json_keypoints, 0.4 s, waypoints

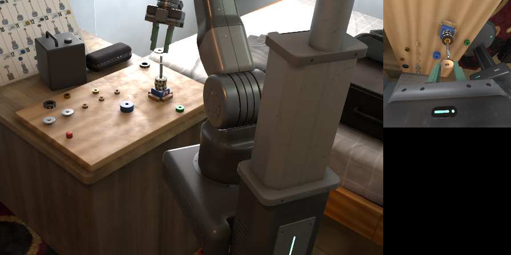R 563 -3 197, -32 28 -90, -66 -75 0, 31. Base. Camera -689 450 797, 75 -35 -55, -38 -92 6
{"arm": {"points": [601.2, -36.5, 305.2, 579.4, 16.5, 196.7, 545.7, -22.3, 196.7]}, "base": [0.0, 0.0, 0.000]}

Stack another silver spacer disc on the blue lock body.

{"arm": {"points": [600.0, -42.2, 305.4, 574.9, 6.7, 196.8, 547.6, -24.8, 196.9]}, "base": [0.0, -0.1, 0.000]}
